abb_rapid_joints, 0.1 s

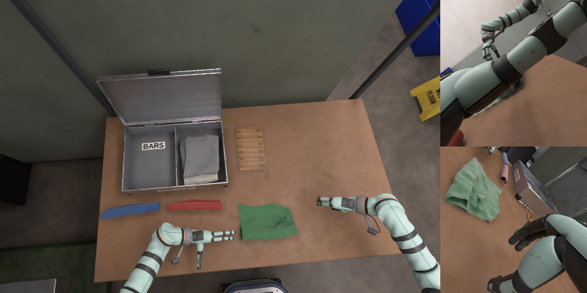R joints 50 56 -32 80 124 -75 -31, 570 -237 917, 8 19 -98, 37 90 21, 51, tips 13 7 105, 18 71 105, 4 71 105. L joints 67 64 -84 76 -32 69 65, 484 194 862, -18 -47 -86, -13 88 -45, 81, tips 103 -4 28, 23 -121 81, 3 -129 86. Torso joints 236. Base. Camera 489 180 1891, 34 -4 -94, -9 -100 0
T_ROB_R: MoveAbsJ [49.8,56.0,-31.5,80.0,124.0,-74.6,-31.1], vmax, fine, tool0;
T_ROB_R: g_MoveTo 50.8;
T_ROB_R: Set_thumb [12.6,7.5,104.8];
T_ROB_R: Set_index [17.6,71.0,105.5];
T_ROB_R: Set_middle [3.6,70.6,105.3];
T_ROB_L: MoveAbsJ [67.4,63.7,-84.1,76.3,-32.5,69.3,64.6], vmax, fine, tool0;
T_ROB_L: g_MoveTo 80.6;
T_ROB_L: Set_thumb [103.2,-3.8,28.1];
T_ROB_L: Set_index [22.8,-120.7,81.4];
T_ROB_L: Set_middle [3.3,-129.0,85.6];
Set_torso [235.7];
Set_base [0.0,0.0,0.0];

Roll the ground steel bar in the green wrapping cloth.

T_ROB_R: Set_thumb [12.7,7.6,104.8];
T_ROB_R: Set_index [17.6,70.9,105.4];
T_ROB_R: Set_middle [3.7,70.4,105.6];
T_ROB_L: MoveAbsJ [67.3,61.8,-85.1,74.1,-34.2,69.3,63.6], vmax, fine, tool0;
T_ROB_L: Set_thumb [103.3,-3.6,28.1];
T_ROB_L: Set_index [22.6,-120.3,80.8];
T_ROB_L: Set_middle [3.9,-129.3,84.8];
Set_base [-0.2,-0.1,0.0];
